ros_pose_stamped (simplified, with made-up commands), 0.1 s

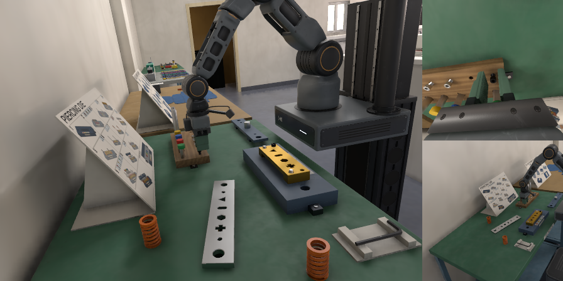R 497 50 57, 0 0 -100, -1 100 0, 23. Base. Camera 592 870 371, -14 -93 -34, -98 19 -11
pose: {position: {x: 0.4973, y: 0.0502, z: 0.0570}, orientation: {x: -0.006, y: 1.000, z: -0.001, w: 0.002}}
gripper: {position: 0.0227}
base: {forward: 0.0000, left: 0.0000, turn_left: 0.000}

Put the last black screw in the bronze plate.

pose: {position: {x: 0.4974, y: 0.0501, z: 0.0499}, orientation: {x: -0.006, y: 1.000, z: -0.001, w: 0.002}}
